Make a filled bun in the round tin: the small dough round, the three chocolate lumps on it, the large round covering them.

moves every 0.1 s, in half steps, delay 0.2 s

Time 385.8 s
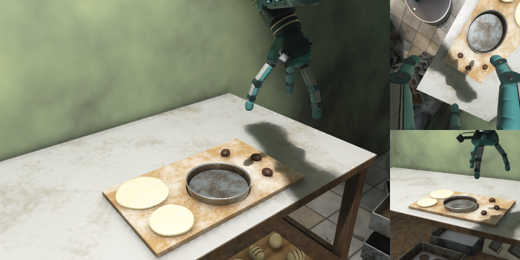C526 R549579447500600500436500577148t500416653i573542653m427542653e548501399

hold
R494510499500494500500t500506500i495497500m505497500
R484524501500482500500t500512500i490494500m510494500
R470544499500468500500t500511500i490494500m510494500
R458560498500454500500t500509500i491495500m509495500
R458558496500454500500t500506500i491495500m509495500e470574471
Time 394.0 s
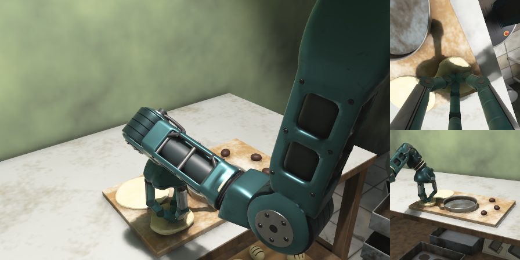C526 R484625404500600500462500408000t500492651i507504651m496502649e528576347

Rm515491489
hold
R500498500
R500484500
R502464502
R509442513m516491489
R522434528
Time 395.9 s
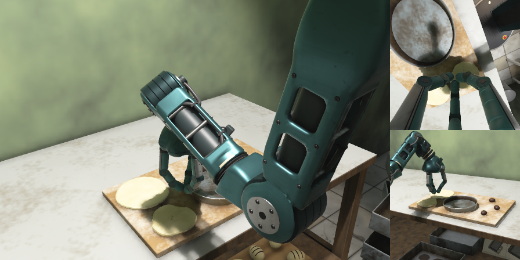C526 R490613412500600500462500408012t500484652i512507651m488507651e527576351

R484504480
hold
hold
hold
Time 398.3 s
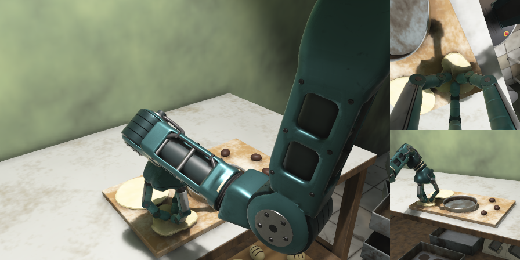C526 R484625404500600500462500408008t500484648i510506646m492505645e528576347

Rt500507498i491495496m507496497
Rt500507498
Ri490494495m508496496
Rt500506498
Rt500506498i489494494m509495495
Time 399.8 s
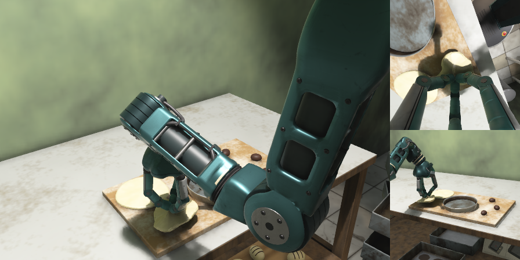C526 R484617404500600500462500408000t500490649i508505649m495503648e527576348

R500496500t500510495
hold
Rm511493492
Ri485491490
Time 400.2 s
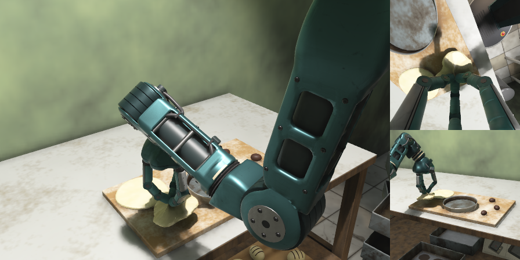C526 R484614404500600500462500408000t500491650i508505649m495503648e526576348

hold
hold
hold
hold
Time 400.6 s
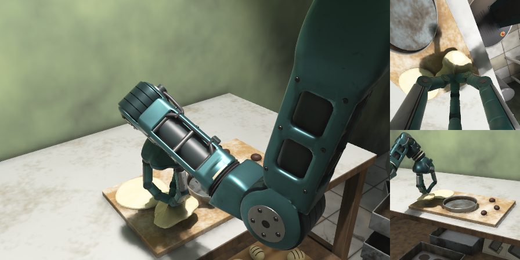C526 R484614404500600500462500408000t500491650i508505650m496503648e526576348

R503484506
R511472515
R529474535
R545486554
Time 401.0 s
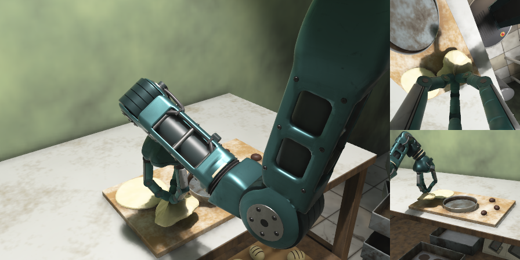C526 R484611405500600500462500408000t500491650i508505650m496503648e526576349

R556494567
R560498574
R562498576
R560502574
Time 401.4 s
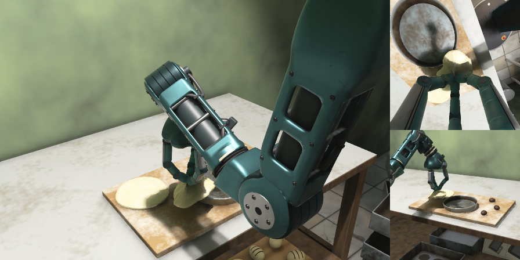C526 R495609417500600500462500408000t500491650i508505650m495503648e526575353

R554516567
R547532556
R529550535
R509558511
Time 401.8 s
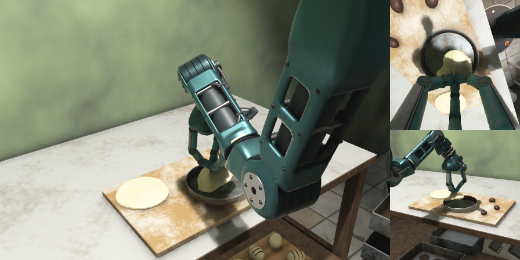C526 R507611433500600499462499408000t500491650i508505650m496503648e527574360

R500550498
R498532498
R498516498
hold
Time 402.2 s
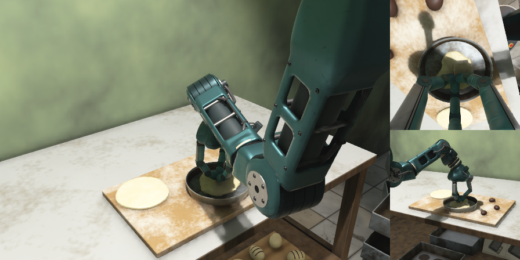C526 R510622436500600500462500408000t500491650i508505650m496503648e529574360

hold
hold
Rt500508496i487492492m509495494
Rt500500499i497498497m500500499
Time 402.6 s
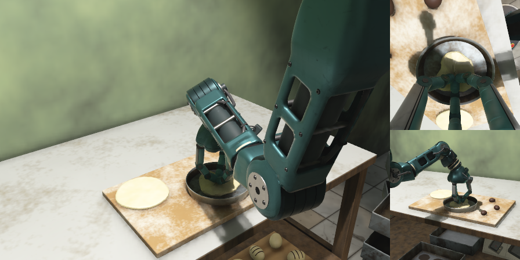C526 R510623436500600500462500408000t500491650i508505650m495503648e529574359

Rt500490502i508504502m489507503
R500502500t500486503i512507503m484509504
Rt500485503i514508504m483510505
Rt500488503i511506503m487508504
Rt500490502i508505502m489506503
Ri506504502m490506503
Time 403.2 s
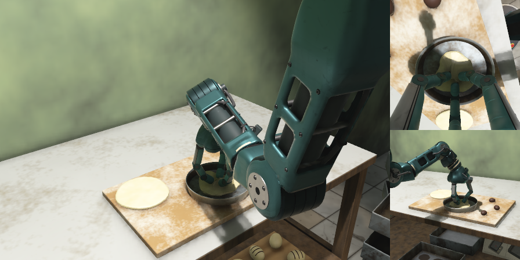C526 R510623436500600500462500408020t500481651i516509651m485509650e529574359

R500492502t500493502i505503501
R502474502t500501500i497498498m503499499
R519464510t500510497i487492494m514492494
R550470521t500517493i479488490m522487489
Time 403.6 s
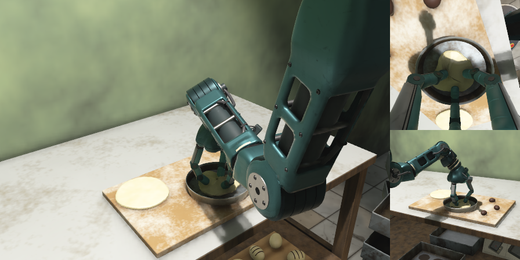C526 R510622435500600500462500408038t500474652i524514653m475514653e529574359

R578482531t500512495i485491493m515491492
R591494536t500499500i499500500m501500500
R593502536t500487504i514508506m486508506
R589504534t500485505i517510507m483510507
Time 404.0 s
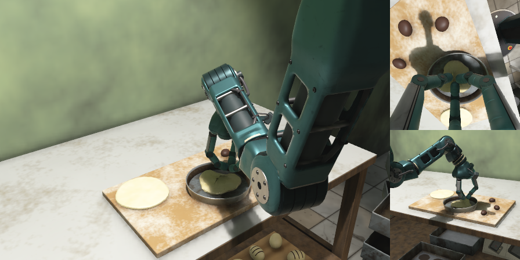C526 R520616440500600500462500408003t500488647i507504645m493504645e531574362

R572502526m487507505
R551502519
R529502511
hold
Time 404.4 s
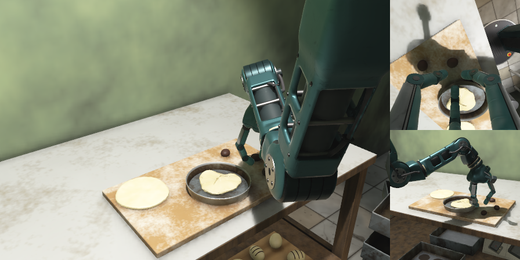C526 R538617447500600500462500408035t500474652i522513652m478513652e536573366

hold
hold
R500500500
R500502500
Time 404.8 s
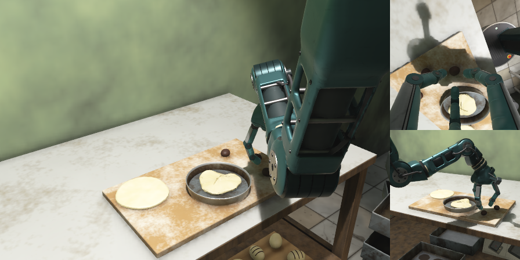C526 R542617448500600500462500408039t500472652i524514653m476514653e537572367

R500510500
R500522502
R500530502
R498530502t500503500i497498500m503498500
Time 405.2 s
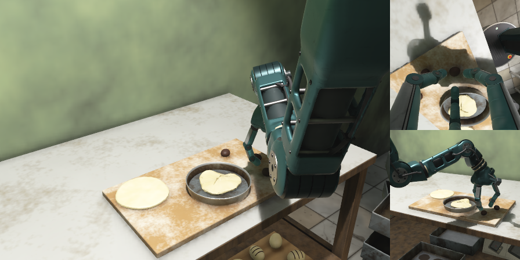C526 R542619448500600500462500408039t500472652i524514653m476514653e537572367

R498524500t500505500i495497500m505497500
R500518500t500505500
Rt500505500i495497500m505497500
Rt500505500i495497500m505497500
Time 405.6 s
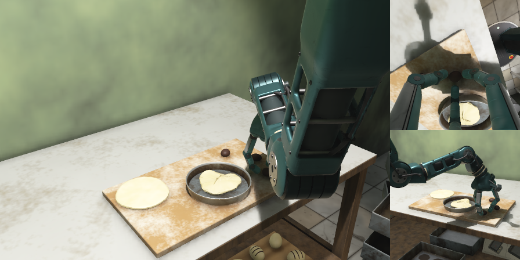C526 R542625449500600500462500408032t500476652i521512653m479512653e537573367

Rt500501500i498499499m502499499
Rt500501500i498499499m502499499
Ri498499499m502499499
Rt500502500
R500498500
R500484500
R496466498
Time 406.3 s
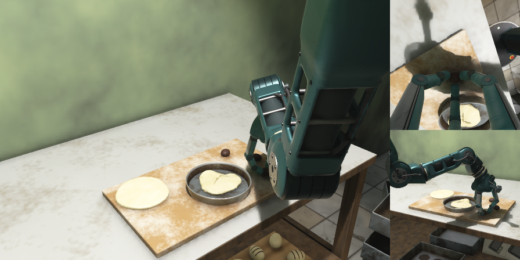C526 R542625449500600500462500408021t500480653i516509652m484509652e537573366

R482450494i499499500
R465446489
R439466481
R418488471m501499500
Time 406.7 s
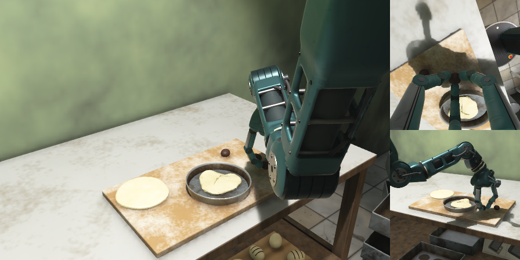C526 R541619448500600500462500408020t500481653i516509652m485509652e537573367

R408500468
R408502470
R410500470i499499500
R416504471
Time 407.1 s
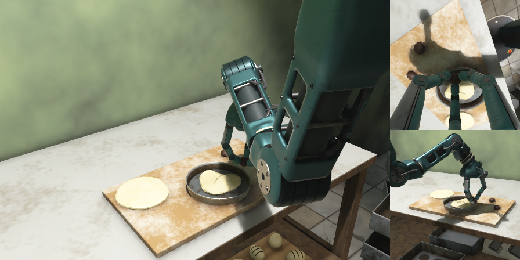C526 R524614443500600500462501408019t500481653i515509652m485509652e532573364

R438522478
R465536489t500501500
R484536495
R496526500m501499500
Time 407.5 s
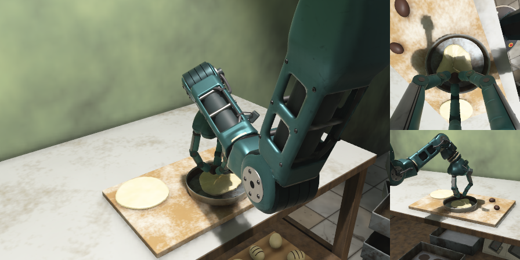C526 R507616437501600500462501408018t500481653i515509652m485509652e527573362

R500514500
hold
hold
hold
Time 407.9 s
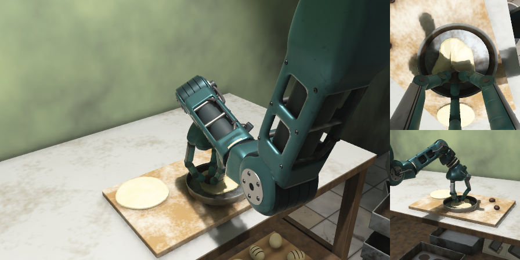C526 R505622436500600500462500408018t500482653i515509652m486508652e527573361

hold
R502500500t500498500i502501500m498501500
Rt500496500i504502500m495503500
Rt500496500i505503500m495503500
hold
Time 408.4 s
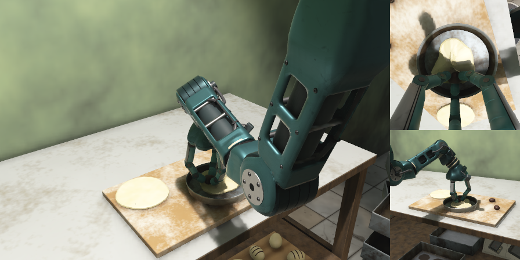C526 R505622436500600500462500408019t500481653i515509652m485509652e527574361

hold
R500490500i502501501
R500474500i502501501
R503464512
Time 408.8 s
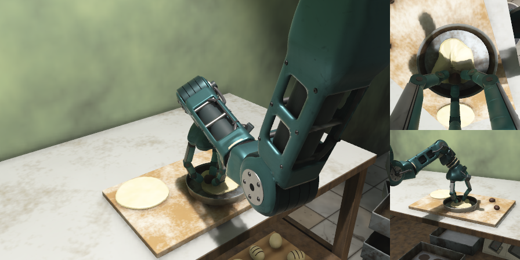C526 R505622436500600500462500408028t500478653i519511652m481511652e527574361

R511462535
R519472560t500495500i504502500m495503500
R525492579
R528506591
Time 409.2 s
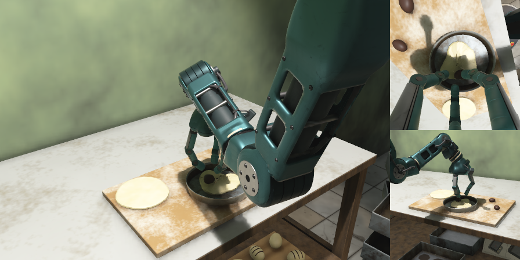C526 R507614441500600500462500408029t500478653i520512653m481511652e526572365

R530510591t500498500
R528510587
R525510579
R520508566
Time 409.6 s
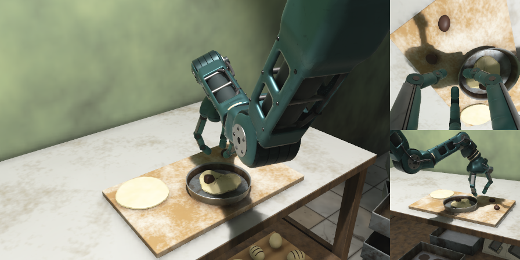C526 R513616460500600499462499408039t500472653i524514653m476514652e525566380

R514504545
R508502527
hold
R502500500
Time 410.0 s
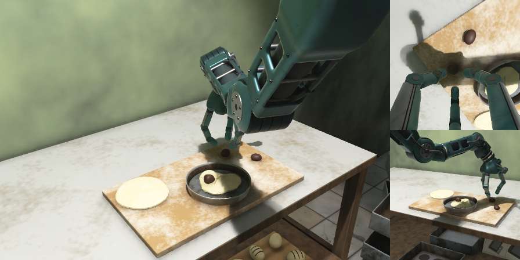C526 R517617473500600499462499408039t500472653i524514653m476514652e525557392

hold
hold
R500512500
R500524500
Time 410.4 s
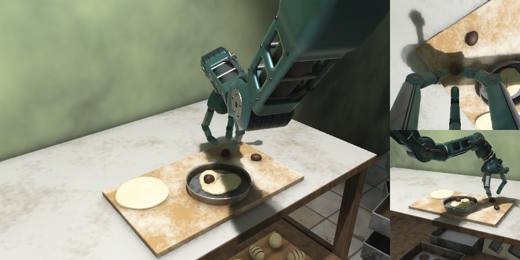C526 R517617474500600500462500408039t500472653i524514653m476514652e525557393

R500530500
R500528502t500504500i497498500m502499500
R500524500t500506500i495497500m507496500
R502516500t500506500m509495500
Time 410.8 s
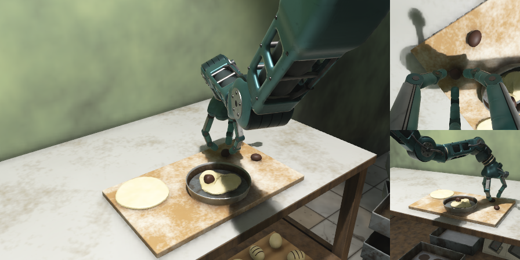C526 R517622474500600500462500408039t500472653i524514653m476514652e525556393

R500508500t500506500i495497500m504498500
R500502500t500503500i497499500m502499500
Rt500502499i497498499m501499499
Rt500502499
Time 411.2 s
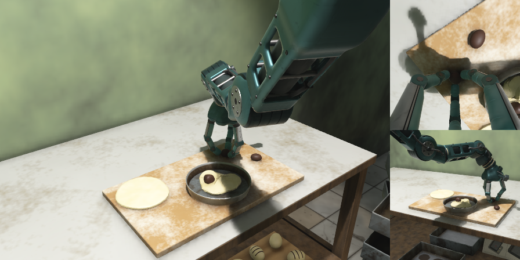C526 R518625474500600500462500408025t500480653i518511653m482510652e525556394

Ri498499499
hold
R500496500m501499500
R500482500
R500466498
R498452482
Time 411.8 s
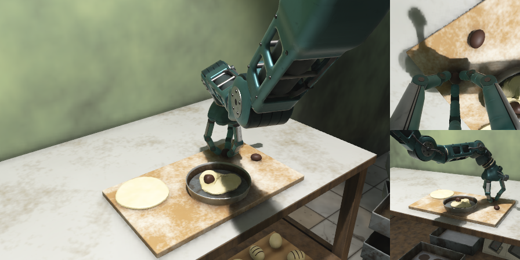C526 R518625474500600500462500408021t500482652i516509652m483510652e525556394

R496448457
R492466429
R490488409
R491500401
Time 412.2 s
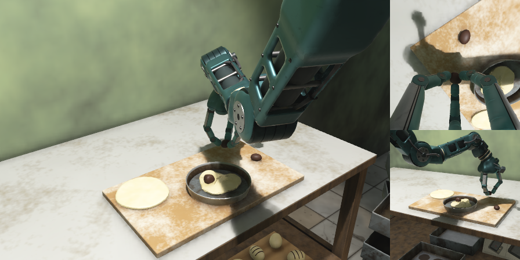C526 R517615468500600501462501408020t500482652i516509652m484509652e526560389

R491502399
R491502399
R490506405
R492522429
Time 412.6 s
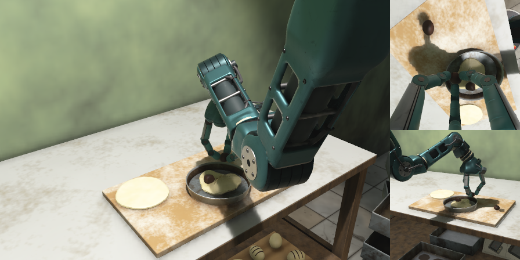C526 R515614446500600501462501408020t500482652i516509652m484509652e528570371

R496538457
R498538482
R498528496
R500514500
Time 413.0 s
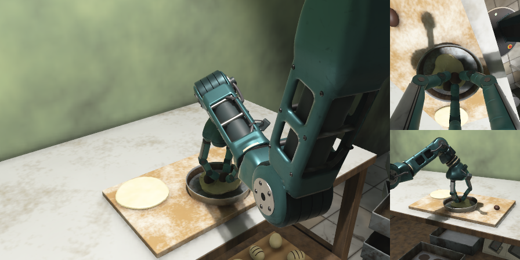C526 R513619433500600500462501408020t500482652i516509652m484509652e531575357

hold
R500500500
hold
hold
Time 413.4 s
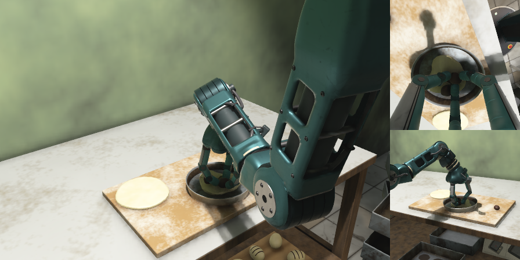C526 R513622432500600500462500408020t500482652i516509652m484509652e531575356

Rt500499500i501500500m499500500
Rt500496500i503502500m497502500
Rt500495501i504502501m496502501
Rt500495501
Ri502501500
R500498500t500497501
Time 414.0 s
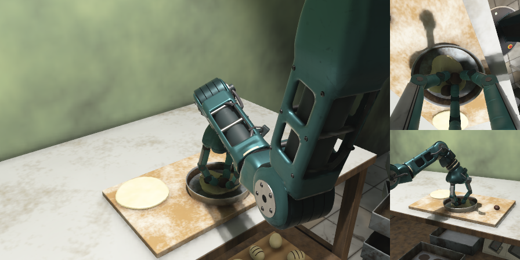C526 R513622433500600500462500408025t500479652i518511652m482511652e531575356

R500482500
R504466504t500497500
R516462524t500499500
R532466545t500499499i502501500m498501499
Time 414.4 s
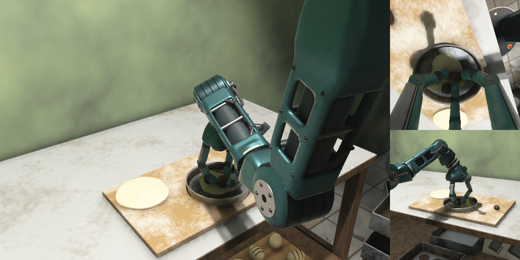C526 R513619433500600500462500408030t500476653i520512652m480511653e531575356

R547484564t500497500i504502500m496503500
R555502577
R557510581t500498500
R557510579
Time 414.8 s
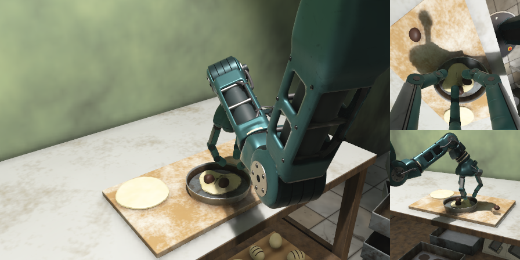C526 R521614444500600500462500408035t500473653i522513652m478513652e531573364

R554510575
R548508567
R536506549
R525504532
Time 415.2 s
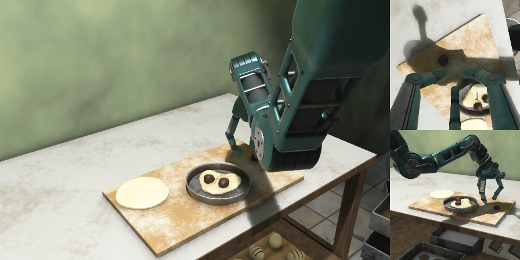C526 R534616461500600499462499408038t500472652i524514652m476514653e533568378

R511502515
R502500504
hold
hold
